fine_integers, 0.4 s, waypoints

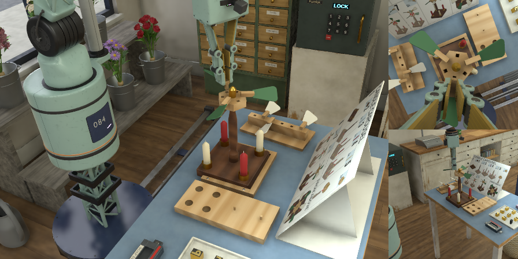R 665 -2 1145, 3 -2 -100, -49 -87 0, 11. Camera 1117 -873 1666, -44 68 -58, 86 50 -7
66463,-202,114510,30315,-7926,476,1053

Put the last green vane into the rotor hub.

66434,-342,113705,30229,-8061,467,60
